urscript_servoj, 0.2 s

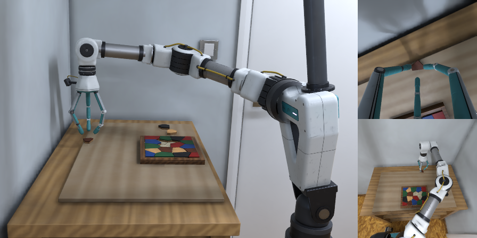R joints 118 45 -106 53 -78 95 -29, 707 -376 60, -1 1 -100, -81 -58 0, 39, tips 0 -26 200, 22 13 199, -22 13 199. Torso joints 214. Base. Camera 550 1040 476, -12 -96 -25, -99 11 4
servoj([2.0528, 0.7786, -1.8480, 0.9193, -1.3603, 1.6571, -0.5004])
rq_move(198)
set_thumb([0.000, -0.026, 0.200])
set_index([0.022, 0.013, 0.199])
set_middle([-0.022, 0.013, 0.199])
set_torso([0.214])
set_base([0.000, 0.000, 0.0000])

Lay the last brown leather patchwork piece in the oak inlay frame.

servoj([2.0289, 0.7775, -1.8481, 0.9151, -1.3697, 1.6253, -0.5130])
set_middle([-0.022, 0.014, 0.199])
set_base([0.000, 0.000, 0.0002])
